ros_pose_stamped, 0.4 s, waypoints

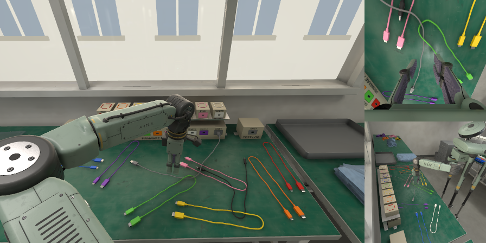R 675 165 83, -1 10 -100, -99 -15 -1, 40. Base. Camera 243 22 568, 82 21 -54, 25 -97 0
pose: {position: {x: 0.6752, y: 0.1648, z: 0.0830}, orientation: {x: -0.759, y: 0.650, z: 0.035, w: 0.035}}
gripper: {position: 0.0399}
base: {forward: 0.0000, left: 0.0000, turn_left: 0.000}

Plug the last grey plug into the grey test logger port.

pose: {position: {x: 0.5828, y: 0.2223, z: 0.0762}, orientation: {x: -0.906, y: 0.421, z: 0.034, w: 0.018}}
